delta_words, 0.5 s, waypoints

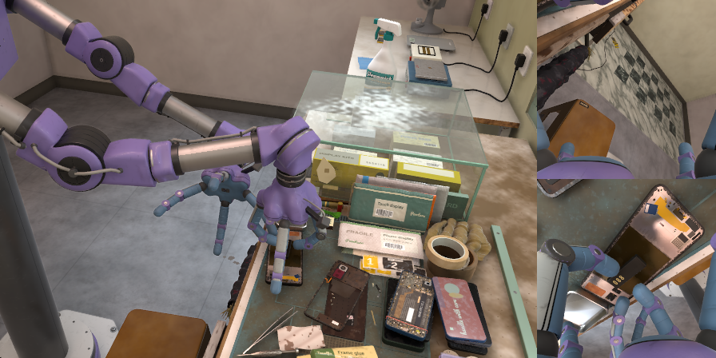R 70 701 777, 1 100 1, -98 1 18, 32, tips 0 -26 163, 140 0 163, 0 26 162, -140 0 163. L -97 704 837, -16 30 -94, 1 -95 -31, 195, tips 0 137 159, 138 1 162, 0 -138 162, -138 0 162. Camera 725, 2 56 83, 100 -4 0

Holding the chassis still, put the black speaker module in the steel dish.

R down 12 open 1t500500500i506500494m500500500r494500494 L left 1 down 1 tipaway 0t500500500i500497499m500500500r500500500
